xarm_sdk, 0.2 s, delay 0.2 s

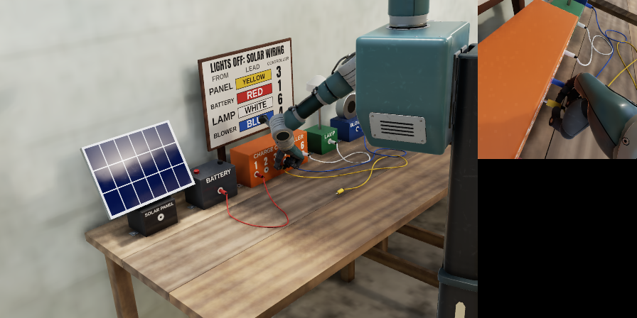R 606 -457 34, 36 7 -93, -26 -95 -17, 1, tips 18 34 106, 19 56 108, 7 45 64, -10 43 57, -21 42 52. Base. Camera -242 1016 770, 53 -76 -37, -83 -54 -8
arm.set_servo_cartesian([605.7, -456.7, 34.2, -169.5, -19.0, -18.7])
arm.set_gripper_position(13)
arm.move_thumb(17.9, 34.0, 106.4)
arm.move_index(18.7, 55.9, 108.0)
arm.move_middle(6.8, 45.1, 64.4)
arm.move_ring(-9.9, 42.8, 57.1)
arm.move_little(-21.4, 41.5, 51.9)
base.move(0.0, 0.0, 0.0)

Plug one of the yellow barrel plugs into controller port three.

arm.set_servo_cartesian([608.6, -457.5, 35.3, -169.5, -19.1, -18.7])
arm.set_gripper_position(0)
arm.move_thumb(18.0, 40.6, 103.3)
arm.move_index(19.7, 49.9, 105.5)
arm.move_middle(6.8, 45.1, 63.4)
arm.move_ring(-9.9, 42.8, 56.1)
arm.move_little(-21.5, 41.5, 51.5)
base.move(0.1, 0.0, 0.0)
